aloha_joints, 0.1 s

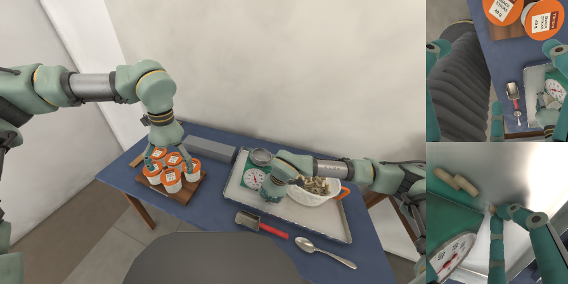R joints 77 50 -96 122 -143 99 74, 424 -236 800, 11 -5 -99, -86 50 -12, 74, tips 0 -117 122, 8 4 147, -8 4 147. L joints 112 34 -96 115 -105 107 41, 420 126 1029, 0 0 -100, 100 -9 0, 119, tips 0 68 147, 59 -33 147, -59 -34 147. Torso joints 324. Base. Head 0 40. Camera 111 -1 1369, 76 0 -65, 0 -100 0
[1.959, 0.591, -1.681, 2.004, -1.826, 1.861, 0.708, 0.84, 0.000, 0.068, 0.147, 0.059, -0.033, 0.147, -0.059, -0.034, 0.147, 1.338, 0.881, -1.668, 2.136, -2.499, 1.721, 1.300, 0.52, 0.000, -0.117, 0.122, 0.008, 0.004, 0.147, -0.008, 0.004, 0.147, 0.324, 0.000, 0.000, 0.000, 0.000, 0.699]

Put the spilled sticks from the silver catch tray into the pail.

[1.959, 0.591, -1.681, 2.003, -1.826, 1.861, 0.707, 0.84, 0.000, 0.068, 0.147, 0.059, -0.034, 0.147, -0.059, -0.034, 0.146, 1.344, 0.880, -1.666, 2.139, -2.496, 1.727, 1.299, 0.51, 0.000, -0.118, 0.123, 0.007, 0.004, 0.147, -0.007, 0.004, 0.146, 0.324, 0.000, 0.000, 0.000, 0.001, 0.699]
